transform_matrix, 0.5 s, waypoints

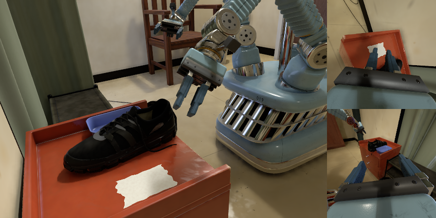R 482 -229 630, 66 73 -16, 74 -62 25, 94. L 738 370 563, 69 39 -61, 72 -44 54, 24. Camera 962 767 779, -36 -83 -43, -90 43 -8
right matrix: -0.086 0.743 0.664 0.482 0.281 -0.621 0.732 -0.229 0.956 0.249 -0.155 0.630; gripper: 0.094
left matrix: 0.063 0.717 0.694 0.738 0.809 -0.444 0.385 0.370 0.585 0.537 -0.608 0.563; gripper: 0.024

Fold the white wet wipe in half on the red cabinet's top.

right matrix: -0.087 0.744 0.663 0.482 0.281 -0.620 0.733 -0.229 0.956 0.251 -0.155 0.630
left matrix: -0.246 0.866 0.435 0.805 0.896 0.031 0.444 0.380 0.371 0.499 -0.783 0.475
